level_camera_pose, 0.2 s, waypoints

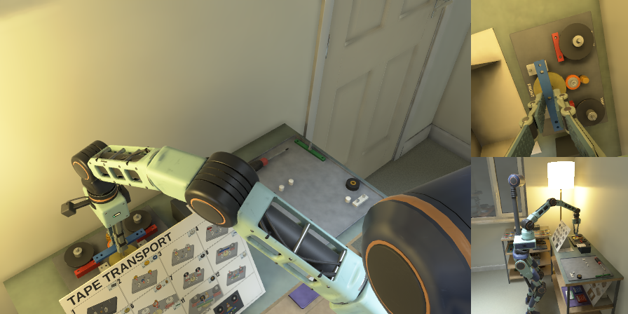R -293 921 650, -1 100 0, -63 -1 77, 17. Base. Camera 1056, 0 70 72, 100 0 0
R427730412499600500437499577017 B500500500

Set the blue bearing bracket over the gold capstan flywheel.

R427732413500600501437500578008
